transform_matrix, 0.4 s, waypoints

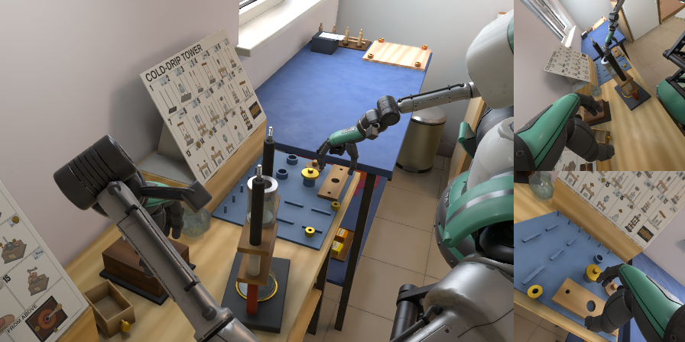R 389 -417 854, 0 4 -100, 100 1 0, 66, tips 15 6 124, 24 87 126, 6 87 125, -10 40 66, -22 39 60. L 490 298 1100, 0 0 -100, -21 98 0, 66, tips 15 -6 124, 24 -86 125, 6 -87 126, -10 -40 66, -21 -39 60. Base. Camera 186 704 1565, 31 -78 -55, -92 -40 4
right matrix: -0.010 1.000 0.001 0.389 0.999 0.010 0.041 -0.417 0.041 0.001 -0.999 0.854; gripper: 0.066; thumb: 0.015 0.006 0.124; index: 0.024 0.087 0.126; middle: 0.006 0.087 0.125; ring: -0.010 0.040 0.066; little: -0.022 0.039 0.060
left matrix: -0.977 -0.211 -0.002 0.490 -0.211 0.977 0.002 0.298 0.001 0.002 -1.000 1.100; gripper: 0.066; thumb: 0.015 -0.006 0.124; index: 0.024 -0.086 0.125; middle: 0.006 -0.087 0.126; ring: -0.010 -0.040 0.066; little: -0.021 -0.039 0.060
base: 0.000 0.000 0.000

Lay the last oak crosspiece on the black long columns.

right matrix: -0.012 1.000 0.003 0.387 1.000 0.012 -0.006 -0.431 -0.006 0.003 -1.000 0.828; ring: -0.010 0.040 0.067; little: -0.021 0.039 0.060
left index: 0.024 -0.087 0.125
